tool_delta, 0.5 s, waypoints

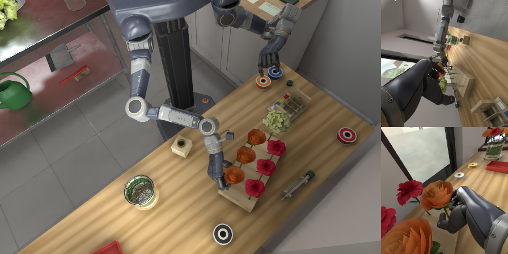R 107 950 265, 64 66 -39, -50 -3 -87, 12, tips 18 27 107, 17 67 108, 6 43 74, -10 40 66, -21 39 60. L 285 829 703, 12 76 -64, 85 25 46, 48, tips 15 -4 125, 15 -90 126, 6 -44 74, -10 -41 66, -21 -39 60. Base. Camera 1938, -5 88 47, 100 6 0

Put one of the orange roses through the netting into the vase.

R500500500500500500491t500505500i501491500m499500500r500500500l500500499 L500500500t500500500i500500500m500500500l500500500 B500500500
